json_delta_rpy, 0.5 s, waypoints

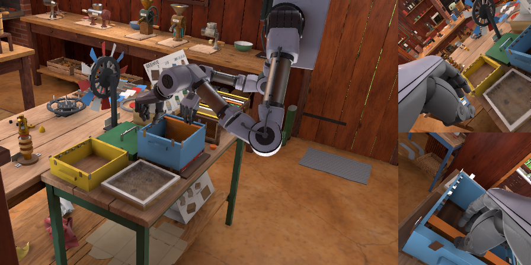R 394 -202 183, 1 4 -100, 27 96 4, 18, tips 15 30 125, 22 64 125, 5 63 125, -11 40 66, -27 37 59. L 431 299 407, 8 -5 -100, -87 48 -10, 23, tips 15 -28 124, 22 -66 125, 5 -66 125, -11 -40 66, -27 -38 59. Base. Camera 60 1400 962, 16 -88 -46, -97 -22 8

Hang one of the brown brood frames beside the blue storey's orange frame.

{"right": {"position": {"x": -8.3, "y": -53.9, "z": 13.2}, "rotation": {"roll": 0.2, "pitch": 0.1, "yaw": 0.0}, "grip": 0.21, "thumb": {"thumb_x": 0.0, "thumb_y": -0.4, "thumb_z": 0.0}, "index": {"index_x": -0.3, "index_y": 0.1, "index_z": 0.0}, "middle": {"middle_x": 0.0, "middle_y": 2.0, "middle_z": 0.0}, "ring": {"ring_x": 0.0, "ring_y": 0.0, "ring_z": 0.1}, "little": {"little_x": 0.0, "little_y": 0.0, "little_z": 0.1}}, "left": {"position": {"x": 0.1, "y": 0.3, "z": 0.1}, "thumb": {"thumb_x": 0.0, "thumb_y": -0.1, "thumb_z": 0.0}, "index": {"index_x": -0.3, "index_y": -0.1, "index_z": 0.0}, "ring": {"ring_x": -0.3, "ring_y": -0.8, "ring_z": -0.6}, "little": {"little_x": -0.1, "little_y": -0.2, "little_z": -0.3}}}
